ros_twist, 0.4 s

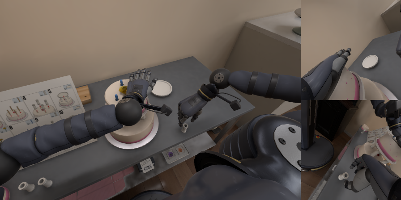R 281 -355 78, 0 -1 -100, 19 98 -1, 26, tips 15 18 124, 15 75 126, 7 43 74, -10 40 66, -22 39 60. L 448 -249 167, 35 -29 -89, -66 59 -46, 30, tips 55 -104 75, 26 -143 97, 4 -153 102, -17 -145 97, -40 -123 85. Base. Head -35 49. Camera 111 -43 586, 54 -38 -75, -57 -82 0

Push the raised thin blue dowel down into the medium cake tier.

right_twist: {linear: {x: 0.000, y: 0.002, z: -0.053}, angular: {x: 0.01, y: 0.01, z: -0.02}}
right_gripper: {position: 0.019}
right_thumb: {thumb_x: 0.000, thumb_y: 0.012, thumb_z: 0.000}
right_index: {index_x: 0.000, index_y: -0.015, index_z: 0.000}
right_middle: {middle_x: 0.000, middle_y: 0.000, middle_z: 0.000}
right_ring: {ring_x: 0.000, ring_y: 0.000, ring_z: 0.000}
right_little: {little_x: 0.000, little_y: 0.000, little_z: 0.000}
left_twist: {linear: {x: 0.001, y: 0.002, z: 0.066}, angular: {x: 0.00, y: 0.00, z: 0.00}}
left_gripper: {position: 0.030}
left_thumb: {thumb_x: 0.000, thumb_y: 0.000, thumb_z: 0.000}
left_index: {index_x: 0.000, index_y: 0.000, index_z: 0.000}
left_middle: {middle_x: 0.000, middle_y: 0.000, middle_z: 0.000}
left_ring: {ring_x: 0.000, ring_y: 0.000, ring_z: 0.000}
left_little: {little_x: 0.000, little_y: 0.000, little_z: 0.000}
cmd_vel: {linear: {x: 0.000, y: 0.000}, angular: {z: 0.000}}
head: {pan: 0.00, tilt: 0.00}
